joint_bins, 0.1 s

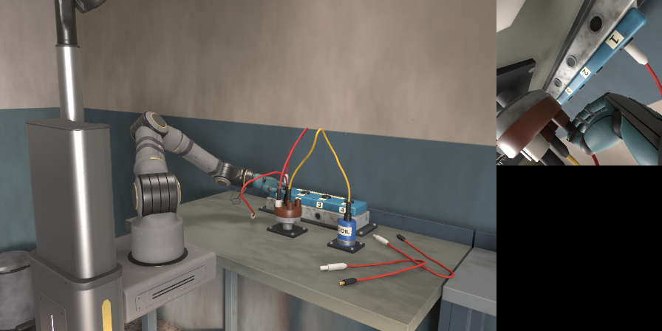R joints -63 55 -57 105 -59 49 44, 513 -75 122, -18 -98 -10, 98 -17 -5, 7, tips 13 31 103, 17 51 105, 5 50 105. Torso joints 519. Base. Camera -560 -801 463, 76 62 -19, 64 -77 1

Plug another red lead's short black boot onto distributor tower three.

128 127 127 128 128 128 127 0 127 117 134 128 136 132 129 132 130 128 128 128 128
